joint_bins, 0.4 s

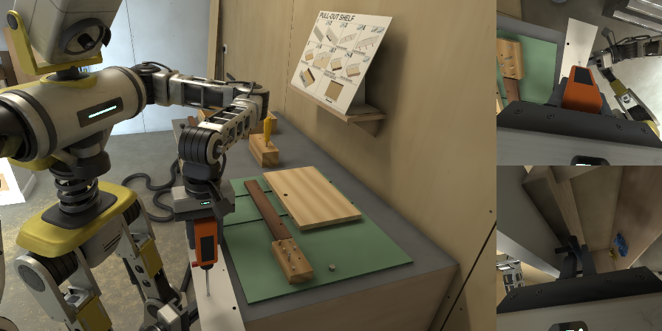R joints 43 35 -115 77 52 51 87, 353 -27 790, 36 93 -1, -1 -1 -100, 11. L joints 87 7 -88 97 87 -92 39, 367 -46 1002, -1 0 -100, -78 -63 0, 42. Torso joints 465. Base. Camera 615 -460 1431, -32 82 -48, 93 37 2

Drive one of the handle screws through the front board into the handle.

128 128 128 128 128 128 128 0 128 128 128 128 128 128 128 74 128 128 128 128
